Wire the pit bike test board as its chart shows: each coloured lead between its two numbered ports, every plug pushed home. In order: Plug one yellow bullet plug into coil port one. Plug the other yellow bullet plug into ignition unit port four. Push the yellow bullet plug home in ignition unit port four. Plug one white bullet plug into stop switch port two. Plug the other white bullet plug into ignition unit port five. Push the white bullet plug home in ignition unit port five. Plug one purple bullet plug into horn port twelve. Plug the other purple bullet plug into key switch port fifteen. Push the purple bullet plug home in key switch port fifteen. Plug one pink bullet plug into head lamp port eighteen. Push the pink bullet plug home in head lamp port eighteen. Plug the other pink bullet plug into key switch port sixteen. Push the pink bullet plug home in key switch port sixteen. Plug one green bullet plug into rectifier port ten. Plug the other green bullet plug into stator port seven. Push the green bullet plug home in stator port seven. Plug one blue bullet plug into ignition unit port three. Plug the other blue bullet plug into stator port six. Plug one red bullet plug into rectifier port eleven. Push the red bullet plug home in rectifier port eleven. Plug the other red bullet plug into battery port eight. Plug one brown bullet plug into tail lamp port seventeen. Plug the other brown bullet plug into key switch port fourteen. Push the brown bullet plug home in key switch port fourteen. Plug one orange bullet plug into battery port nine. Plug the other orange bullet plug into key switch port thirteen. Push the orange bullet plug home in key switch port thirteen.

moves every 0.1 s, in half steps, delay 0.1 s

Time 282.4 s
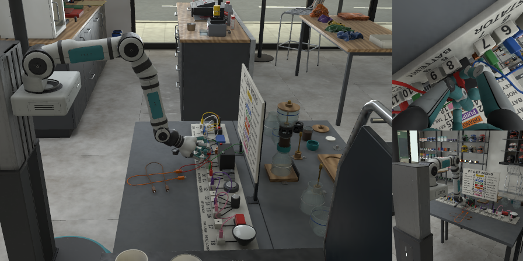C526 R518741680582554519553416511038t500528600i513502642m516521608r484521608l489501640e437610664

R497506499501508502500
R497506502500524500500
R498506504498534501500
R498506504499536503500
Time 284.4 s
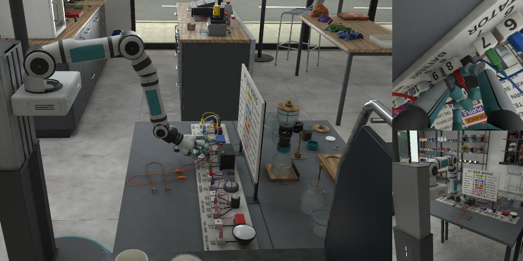C526 R518742680584555502555416501039t500528599i517497643m516521608r484521608l486496640e436610671

Ri504497501l493497503
Ri502498502l497498503
Ri498499502l502500502
Rl503501501
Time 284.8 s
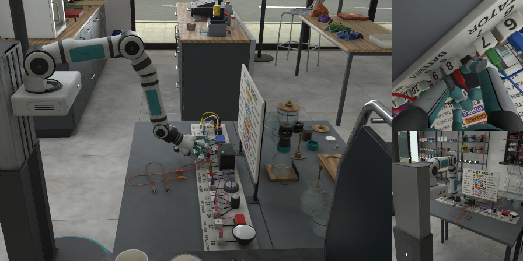C526 R518741680584555502555416501039t500528599i522494645m516521608r484521608l480494643e436610671

Ri498500501l502500502
Rl500500502
Rl498499503
Ri500499501
R497496499i501498502
R487488499499500503500l498500501
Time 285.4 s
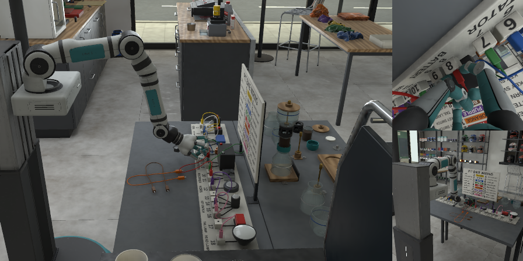C526 R518741681584555502555416501039t500528599i519494646m516521608r484521608l481494646e436610671

R472478494499498506500
R448462487496488515500
R429450475492478524500i499501499l501500500
R424454457486468533500l501500500
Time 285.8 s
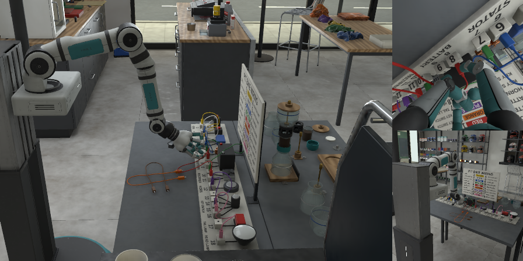C526 R510736679579561506561421506039t500528599i520493648m516521608r484521608l480494647e435601670

R426470443482460538500
R433482442478456539500
R439488444474454537500
R444490448469454533500
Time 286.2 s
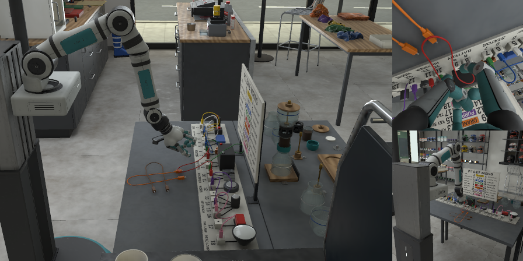C526 R494730668556581515573443537039t500528599i519494647m516521608r484521608l481494647e430583657

R447494453467454529500
R455496460467456527500
R461498466467458522500
R459498467466458520500
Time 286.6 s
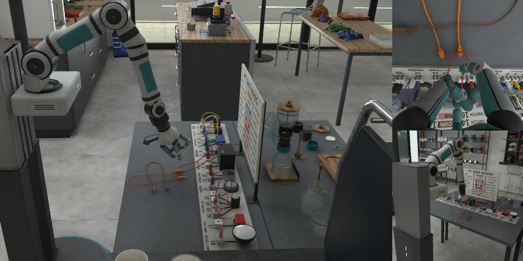C526 R483729659534594509563470571039t500528599i519494647m516521608r484521608l481494647e426576652

R456500467463458520500
R456502467461456521500
R456504469460454519500
R456506469460454519500
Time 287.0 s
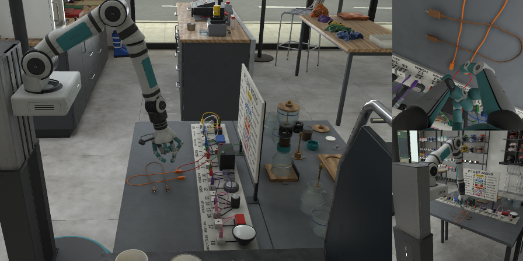C526 R472730650519598488533505594039t500528600i519494647m516521608r484521608l481494647e425574655

R455510468460454519500
R452516467462456518500
R454524466462456518500
R460528472465460516500
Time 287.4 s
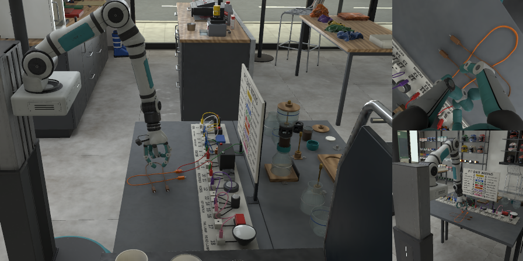C526 R463734642513593465497536593039t500528599i519494647m516521608r484521608l481494647e427577660

R466528477473468513500
R473524482481476510500
R483516485487484506500
R490508492492492503500
